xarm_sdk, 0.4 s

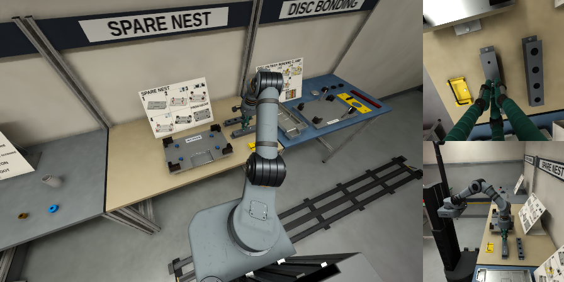R 607 -255 64, 0 0 -100, 83 56 0, 8. Base. Head -17 52. Camera 13 147 784, 59 -18 -78, -29 -96 0
arm.set_servo_cartesian([607.0, -254.8, 64.5, 179.8, -0.1, 124.3])
arm.set_gripper_position(56)
base.move(0.0, 0.0, 0.0)
head.move(-16.7, 51.6)

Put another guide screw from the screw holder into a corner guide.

arm.set_servo_cartesian([601.1, -248.9, 138.7, 179.7, 0.1, 131.5])
arm.set_gripper_position(0)
